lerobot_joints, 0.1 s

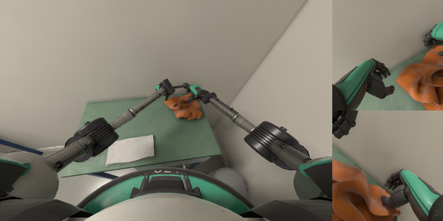R joints 41 23 -51 50 40 -10 6, 664 -172 826, 39 12 -91, 87 27 41, 28, tips 15 25 124, 21 68 125, 4 68 125, -13 68 122, -28 71 109. L joints 43 4 -53 66 -2 -70 63, 588 6 884, 8 2 -100, -97 -21 -8, 30, tips 15 -24 125, 21 -69 125, 4 -69 125, -12 -70 122, -28 -72 109. Torso joints 371. Base. Head 0 53. Camera 84 0 1420, 59 0 -81, 0 -100 0
{"right_j1.pos": 40.5, "right_j2.pos": 22.5, "right_j3.pos": -50.6, "right_j4.pos": 49.5, "right_j5.pos": 40.1, "right_j6.pos": -9.6, "right_j7.pos": 6.3, "right_grip.pos": 29, "right_thumb_x.pos": 15.0, "right_thumb_y.pos": 25.2, "right_thumb_z.pos": 124.5, "right_index_x.pos": 21.1, "right_index_y.pos": 68.4, "right_index_z.pos": 125.1, "right_middle_x.pos": 4.1, "right_middle_y.pos": 68.3, "right_middle_z.pos": 125.0, "right_ring_x.pos": -12.7, "right_ring_y.pos": 68.5, "right_ring_z.pos": 121.6, "right_little_x.pos": -28.0, "right_little_y.pos": 70.9, "right_little_z.pos": 109.3, "left_j1.pos": 42.7, "left_j2.pos": 3.6, "left_j3.pos": -53.3, "left_j4.pos": 66.1, "left_j5.pos": -2.5, "left_j6.pos": -70.0, "left_j7.pos": 63.3, "left_grip.pos": 31, "left_thumb_x.pos": 15.1, "left_thumb_y.pos": -24.0, "left_thumb_z.pos": 124.5, "left_index_x.pos": 20.9, "left_index_y.pos": -69.1, "left_index_z.pos": 125.4, "left_middle_x.pos": 4.3, "left_middle_y.pos": -69.1, "left_middle_z.pos": 125.3, "left_ring_x.pos": -12.5, "left_ring_y.pos": -70.0, "left_ring_z.pos": 121.9, "left_little_x.pos": -27.5, "left_little_y.pos": -72.2, "left_little_z.pos": 109.1, "t1.pos": 371.1, "forward.pos": 0.0, "left.pos": 0.0, "turn_left.pos": 0.0, "pan.pos": 0.1, "tilt.pos": 52.7}

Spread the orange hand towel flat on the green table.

{"right_j1.pos": 42.1, "right_j2.pos": 22.1, "right_j3.pos": -52.2, "right_j4.pos": 48.5, "right_j5.pos": 41.3, "right_j6.pos": -13.4, "right_j7.pos": 6.0, "right_grip.pos": 48, "right_thumb_x.pos": 15.0, "right_thumb_y.pos": 13.2, "right_thumb_z.pos": 124.5, "right_index_x.pos": 21.1, "right_index_y.pos": 79.4, "right_index_z.pos": 125.1, "right_middle_x.pos": 4.1, "right_middle_y.pos": 79.3, "right_middle_z.pos": 125.0, "right_ring_x.pos": -12.7, "right_ring_y.pos": 80.5, "right_ring_z.pos": 121.6, "right_little_x.pos": -28.0, "right_little_y.pos": 81.9, "right_little_z.pos": 109.3, "left_j1.pos": 42.8, "left_j2.pos": 3.5, "left_j3.pos": -53.3, "left_j4.pos": 65.8, "left_j5.pos": -2.4, "left_j6.pos": -69.9, "left_j7.pos": 63.3, "left_grip.pos": 31, "left_thumb_x.pos": 15.3, "left_thumb_y.pos": -23.9, "left_thumb_z.pos": 124.6, "left_index_x.pos": 20.9, "left_index_y.pos": -69.5, "left_index_z.pos": 124.6, "left_middle_x.pos": 4.3, "left_middle_y.pos": -69.1, "left_middle_z.pos": 125.3, "left_ring_x.pos": -12.5, "left_ring_y.pos": -69.6, "left_ring_z.pos": 121.9, "left_little_x.pos": -27.5, "left_little_y.pos": -72.0, "left_little_z.pos": 109.1, "t1.pos": 371.0, "forward.pos": -0.1, "left.pos": 0.1, "turn_left.pos": 0.0, "pan.pos": 0.1, "tilt.pos": 52.6}
